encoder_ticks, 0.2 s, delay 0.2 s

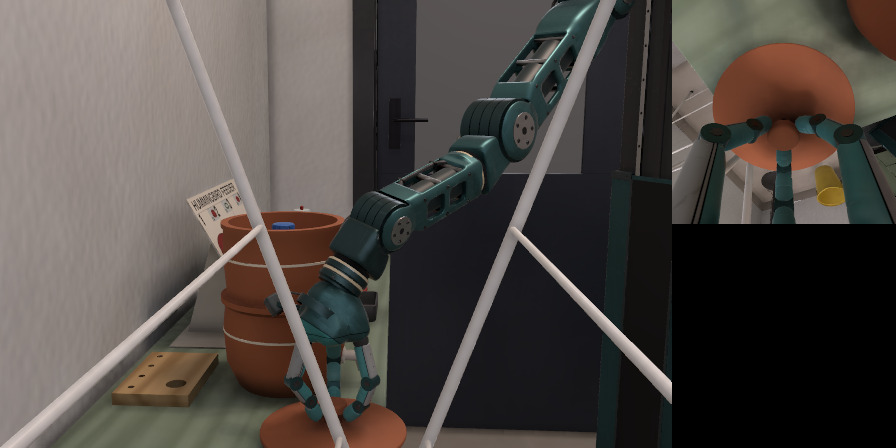R joints -23 43 30 -13 -34 -160, 608 209 44, 0 0 -100, -98 -20 0, 31, tips 0 -24 153, 20 12 152, -21 12 152. Torso joints 736. Base. Camera 857 1001 418, -30 -94 -17, -95 31 -1
1786,2536,2392,1896,1659,228,31,0,-24,153,20,12,152,-21,12,152,736,0,0,2048

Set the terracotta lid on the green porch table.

1785,2534,2400,1888,1651,239,49,0,-35,153,31,18,153,-31,18,153,736,0,0,2048
